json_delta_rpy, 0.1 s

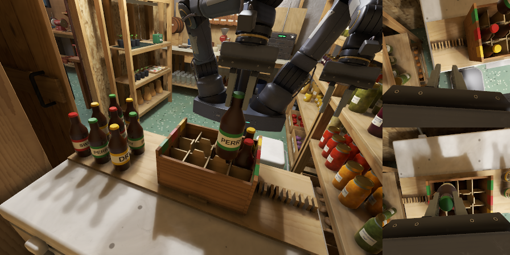R 588 33 335, 26 -1 -97, -1 -100 0, 26. L 422 269 295, 33 -9 -94, -27 -96 0, 23. Base. Camera 979 64 500, -80 -28 -53, -36 93 5

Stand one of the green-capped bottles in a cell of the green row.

{"right": {"position": {"x": -0.1, "y": 12.4, "z": -1.6}, "grip": 0.00}, "left": {"position": {"x": 0.0, "y": 0.3, "z": -0.1}}}
